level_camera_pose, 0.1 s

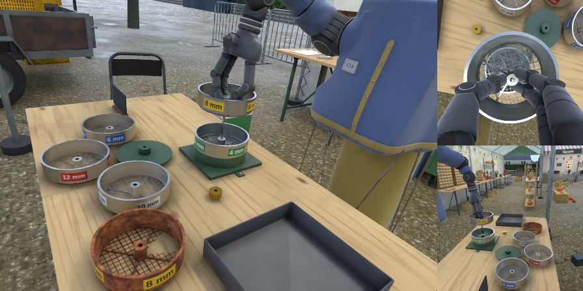R 50 245 765, -19 98 -8, -71 -8 70, 9, tips 0 -16 175, 15 17 176, -15 14 177. Camera 445, 4 46 88, 100 -9 0
R513561441481598492429492570009t500500500i500500500m500500500

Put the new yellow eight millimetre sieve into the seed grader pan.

R513563441481598491428492569000t500522489i500479490m500482491
